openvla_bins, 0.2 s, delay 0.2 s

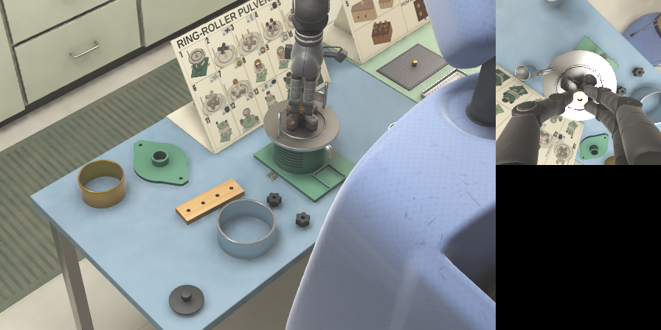R 129 -146 1798, 0 70 71, -20 70 -69, 18, tips 0 -21 176, 15 19 178, -15 21 178. Base. Camera 1360, 1 -70 -71

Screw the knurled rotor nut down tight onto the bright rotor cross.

128 128 127 126 179 180 5 128 128 128 128 128 128 128 128 128 128 128 128
